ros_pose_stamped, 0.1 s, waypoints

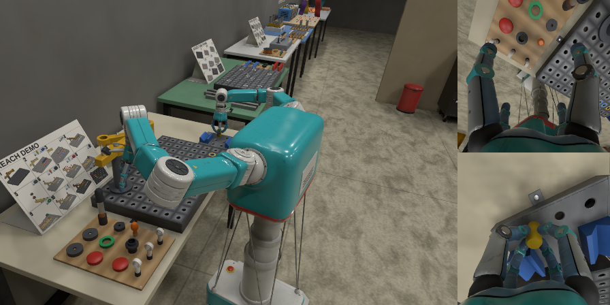R 506 -429 15, -1 1 -100, -50 86 1, 19, tips 0 -16 123, 16 0 123, 0 17 123, -16 0 123. L 332 419 241, 1 0 -100, 100 0 1, 126, tips 0 73 123, 73 0 123, 0 -73 123, -73 0 123. Base. Camera -312 1070 868, 39 -77 -50, -87 -48 7
right_pose: {position: {x: 0.5058, y: -0.4293, z: 0.0147}, orientation: {x: 0.260, y: -0.966, z: -0.004, w: 0.002}}
right_gripper: {position: 0.0187}
right_thumb: {thumb_x: 0.0000, thumb_y: -0.0156, thumb_z: 0.1228}
right_index: {index_x: 0.0162, index_y: 0.0000, index_z: 0.1228}
right_middle: {middle_x: 0.0000, middle_y: 0.0165, middle_z: 0.1230}
right_ring: {ring_x: -0.0159, ring_y: 0.0000, ring_z: 0.1231}
left_pose: {position: {x: 0.3318, y: 0.4186, z: 0.2405}, orientation: {x: 0.709, y: 0.706, z: 0.003, w: 0.005}}
left_gripper: {position: 0.1261}
left_thumb: {thumb_x: 0.0000, thumb_y: 0.0727, thumb_z: 0.1231}
left_index: {index_x: 0.0728, index_y: 0.0000, index_z: 0.1231}
left_middle: {middle_x: 0.0000, middle_y: -0.0728, middle_z: 0.1231}
left_ring: {ring_x: -0.0728, ring_y: 0.0000, ring_z: 0.1231}
base: {forward: 0.0000, left: 0.0000, turn_left: 0.000}

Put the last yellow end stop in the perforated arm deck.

right_pose: {position: {x: 0.5060, y: -0.4297, z: 0.0149}, orientation: {x: 0.260, y: -0.966, z: -0.004, w: 0.002}}
right_gripper: {position: 0.0046}
right_thumb: {thumb_x: 0.0000, thumb_y: -0.0039, thumb_z: 0.1172}
right_index: {index_x: 0.0007, index_y: 0.0000, index_z: 0.1146}
right_middle: {middle_x: 0.0000, middle_y: -0.0019, middle_z: 0.1135}
right_ring: {ring_x: 0.0024, ring_y: 0.0000, ring_z: 0.1133}
left_pose: {position: {x: 0.3312, y: 0.4188, z: 0.2399}, orientation: {x: 0.709, y: 0.706, z: 0.003, w: 0.005}}
